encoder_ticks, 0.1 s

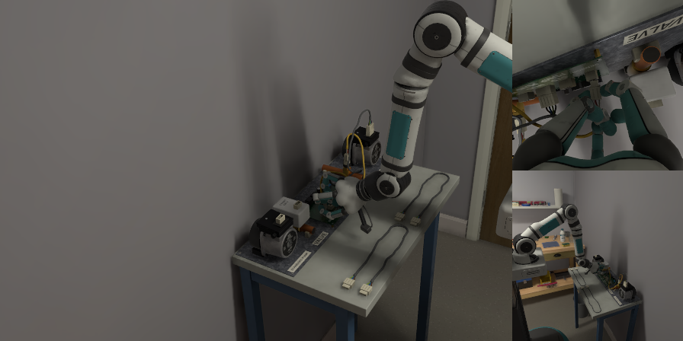R joints -9 53 120 12 -49 -19, 654 59 55, 82 -3 -57, 55 27 79, 39, tips 0 28 100, 13 1 143, 16 22 108, -16 22 108, -14 -7 144. Torso joints 805. Base. Camera -16 1241 1010, 52 -68 -52, -82 -56 -9
1941,2648,3419,2188,1490,1837,39,0,28,100,13,1,143,16,22,108,-16,22,108,-14,-7,144,805,0,0,2048

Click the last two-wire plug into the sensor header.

1946,2651,3414,2178,1493,1837,39,0,28,100,-1,-1,136,16,22,109,-16,22,109,0,-2,136,805,0,0,2048
